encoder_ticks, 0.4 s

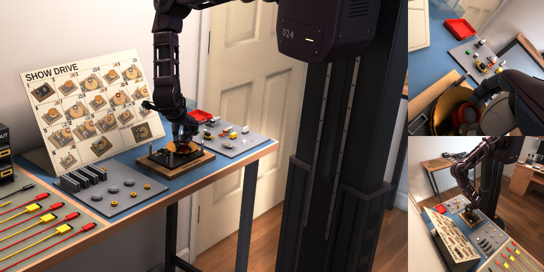R joints 35 72 -106 99 -112 65 22, 118 -404 59, -2 -1 -100, -95 -30 2, 29, tips 12 17 105, 20 58 105, 6 59 105, -9 34 53, -18 33 48. Torso joints 914. Base. Camera 1024 763 754, -59 -69 -41, -78 63 6
2443,2867,847,3169,771,2782,2298,29,12,17,105,20,58,105,6,59,105,-9,34,53,-18,33,48,914,0,0,2048

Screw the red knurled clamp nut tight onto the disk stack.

2346,2914,957,2987,1318,2645,2310,14,14,28,103,19,53,104,6,53,103,-9,34,51,-17,33,46,914,0,0,2048
